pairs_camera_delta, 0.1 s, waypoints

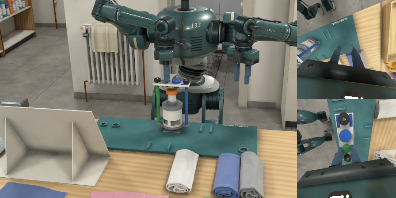R 72 -85 1781, 4 92 40, -9 40 -91, 24. L 351 -74 1702, 4 91 40, 72 26 -65, 34. Base. Camera 886, -4 -92 -40

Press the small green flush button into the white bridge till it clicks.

R: position x=+0 y=+7 z=+3 rotation rx=+0.0 ry=+0.0 rz=+0.1 grip=-24 | L: position x=+0 y=-1 z=+0 | base forward=+0 left=+0 turn_left=+0.0
